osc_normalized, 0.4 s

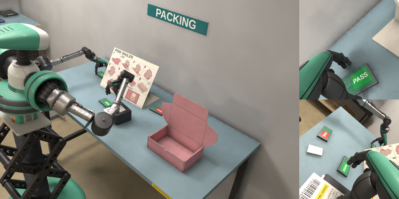R 443 -206 993, 1 8 -100, 7 99 8, 78, tips 15 0 125, 23 93 126, 6 93 126, -10 40 66, -22 39 60. L 721 263 881, 3 -1 -100, -99 13 -3, 76, tips 15 -1 125, 24 -93 126, 6 -92 125, -10 -40 66, -21 -39 59. Base. Camera -485 -1328 1911, 63 56 -54, 69 -72 6

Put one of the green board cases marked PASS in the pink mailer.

[0.000, 0.000, 0.000, 0.000, 0.000, 0.000, -0.61, 0.000, 0.000, 0.000, 0.000, 0.000, 0.000, 0.000, 0.000, 0.000, 0.000, 0.000, 0.000, 0.000, 0.000, 0.000, 0.002, 0.001, -0.095, 0.000, 0.000, 0.000, -0.60, 0.000, 0.000, 0.000, 0.000, 0.000, 0.000, 0.000, 0.000, 0.000, 0.000, 0.000, 0.000, 0.000, 0.000, 0.000, 0.000, 0.000, 0.000]
